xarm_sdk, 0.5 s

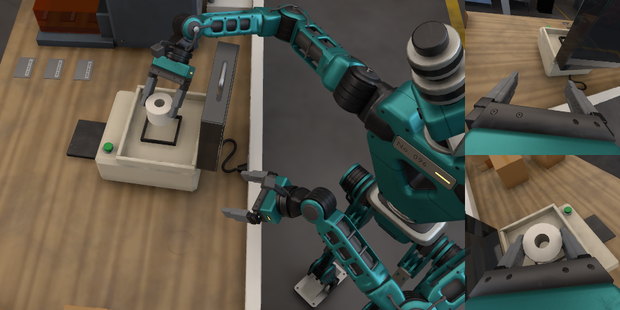R 383 -559 192, 72 27 -64, 35 -94 -1, 69. L 395 -259 166, 31 -82 -49, -93 -37 3, 94. Camera 849 173 1303, -38 -38 -84, -73 68 2
right.set_servo_cartesian([382.6, -559.3, 192.5, -179.4, -50.2, 19.8])
right.set_gripper_position(622)
left.set_servo_cartesian([395.0, -258.8, 166.2, 176.5, -60.7, -65.3])
left.set_gripper_position(850)

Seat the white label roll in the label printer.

right.set_servo_cartesian([388.2, -556.7, 174.0, -179.5, -50.2, 19.8])
right.set_gripper_position(533)
left.set_servo_cartesian([394.8, -258.6, 166.3, 176.6, -60.7, -65.3])
